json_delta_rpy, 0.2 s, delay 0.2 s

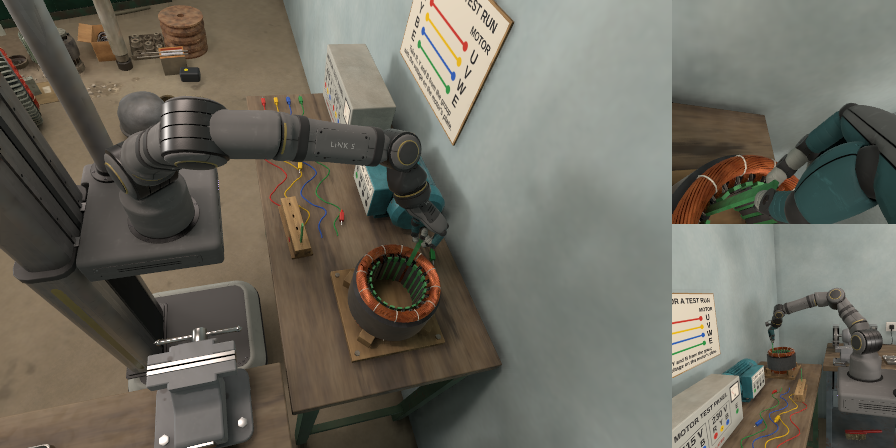R 570 -219 1042, -2 -1 -100, 67 -74 -1, 0, tips 13 29 104, 14 47 105, 5 37 58. Base. Camera 241 -567 1653, 22 55 -81, 97 -23 11

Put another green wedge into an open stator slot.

{"arm": {"position": {"x": 0.0, "y": 0.1, "z": -25.1}}}
